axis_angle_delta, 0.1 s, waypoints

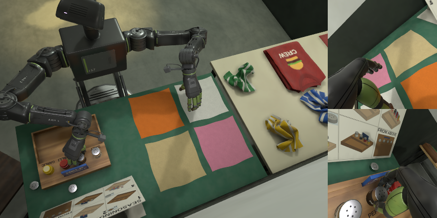R 496 -218 83, 2 -1 -100, 65 -76 2, 29, tips 15 23 124, 24 69 125, 5 67 124, -10 43 56, -22 42 51. L 428 330 206, 0 0 -100, -100 0 0, 96, tips 15 12 123, 21 -106 124, 4 -106 125, -13 -107 122, -28 -104 102. Base. Camera 862 -83 1216, -37 26 -89, 37 92 11

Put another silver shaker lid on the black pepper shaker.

right position: -0.2 0.0 -1.5; rotation: -0.05 0.99 0.11 1.2; gripper: 1.5; thumb: 0.3 3.6 -1.4; index: -0.3 -1.9 -0.6; middle: 0.0 -1.8 -0.7; ring: 0.0 -0.2 0.1; little: 0.0 0.0 0.0
left position: 0.1 0.0 0.0; rotation: 0.78 0.62 -0.01 0.1
base: 0.0 0.0 0.0
